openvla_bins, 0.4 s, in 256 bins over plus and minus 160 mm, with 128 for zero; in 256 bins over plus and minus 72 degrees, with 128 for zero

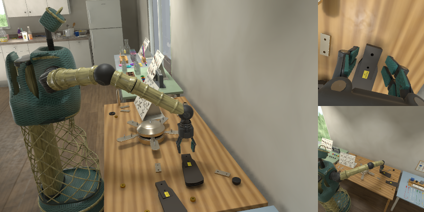R 158 249 1590, 4 92 38, 99 -8 8, 70. Base. Camera 1708, -4 -92 -39

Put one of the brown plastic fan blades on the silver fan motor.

132 154 139 129 128 128 159 128 128 128
